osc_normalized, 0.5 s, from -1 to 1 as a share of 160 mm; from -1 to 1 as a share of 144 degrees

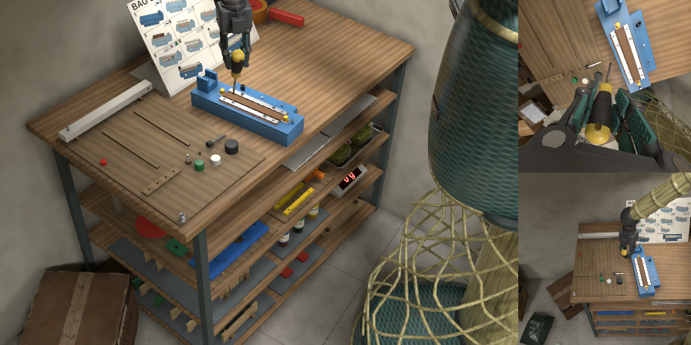R 638 -293 289, -1 7 -100, -97 -23 -1, 32. Base. Camera 601 1130 1276, -1 -71 -70, -100 1 0

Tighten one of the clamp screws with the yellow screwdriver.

[0.117, -0.633, -0.116, 0.128, 0.050, 0.119, 1.00, 0.000, 0.000, 0.000]
